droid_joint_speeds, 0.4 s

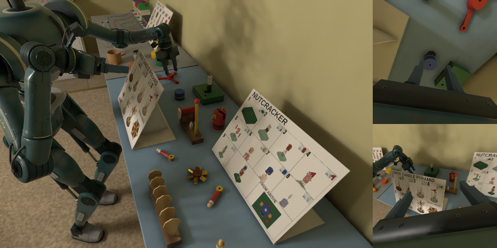R joints 31 34 8 142 -100 92 2, 378 -152 1155, 55 73 -41, 81 -58 6, 110. L joints 36 50 -28 102 -125 101 161, 480 340 903, 17 2 -98, 71 69 14, 45. Torso joints 398. Base. Camera 667 -825 1474, -7 78 -62, 100 9 0

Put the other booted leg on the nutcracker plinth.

[-0.01, 0.00, 0.00, 0.00, 0.00, 0.00, 0.00, 0.00, -1.00, 0.64, 0.64, 0.49, 0.48, -0.67, 0.12, 0.59, 0.001, 0.000, 0.000, 0.000]
